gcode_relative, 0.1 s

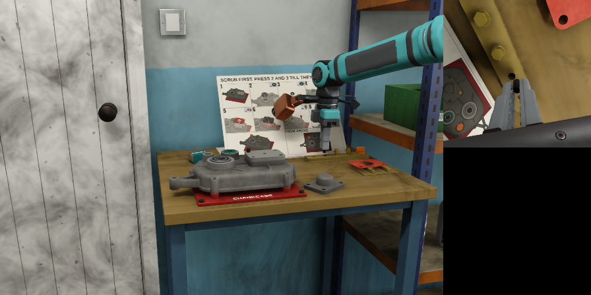R 738 -129 52, 1 0 -100, -83 55 0, 8. Camera -39 819 360, 79 -56 -25, -58 -81 -2

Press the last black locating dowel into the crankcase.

G91 G1 X-5.8 Y19.7 Z9.9 A0.0 B0.0 C0.0 S0.0
